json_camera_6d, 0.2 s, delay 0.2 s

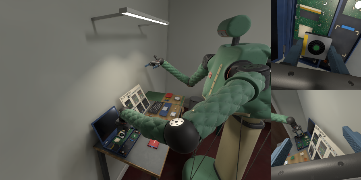R 159 -261 1380, -72 43 -55, -68 -26 68, 110. L -107 347 965, -14 89 43, 89 31 -34, 53. Base. Camera 771, -6 -92 -38
{"right": {"position": [0.159, -0.261, 1.380], "rotation": [-0.147, -0.864, -0.481, -0.682, -0.263, 0.683], "gripper": 0.110}, "left": {"position": [-0.107, 0.347, 0.965], "rotation": [0.437, -0.336, 0.834, 0.888, 0.310, -0.340], "gripper": 0.053}, "base": [0.000, 0.000, 0.000]}

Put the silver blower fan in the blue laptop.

{"right": {"position": [0.159, -0.261, 1.380], "rotation": [-0.146, -0.864, -0.481, -0.682, -0.264, 0.682], "gripper": 0.110}, "left": {"position": [-0.159, 0.398, 0.928], "rotation": [0.454, -0.365, 0.813, 0.889, 0.129, -0.439], "gripper": 0.044}, "base": [0.000, 0.000, 0.000]}
